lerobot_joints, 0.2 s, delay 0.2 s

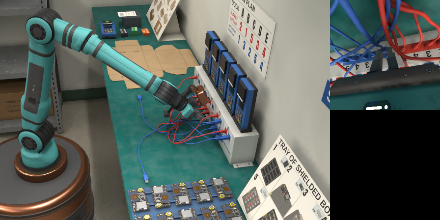R joints 26 8 110 52 25 -68, 797 -283 52, 75 0 -66, -1 100 0, 14. Base. Camera 306 -1656 1098, 19 80 -57, 98 -21 3
{"j1.pos": 26.5, "j2.pos": 8.0, "j3.pos": 110.1, "j4.pos": 51.8, "j5.pos": 25.5, "j6.pos": -67.6, "grip.pos": 13, "forward.pos": 0.0, "left.pos": 0.0, "turn_left.pos": 0.0}

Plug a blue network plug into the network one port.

{"j1.pos": 26.3, "j2.pos": 8.5, "j3.pos": 109.6, "j4.pos": 51.5, "j5.pos": 25.5, "j6.pos": -67.2, "grip.pos": 0, "forward.pos": 0.2, "left.pos": 0.0, "turn_left.pos": 0.0}
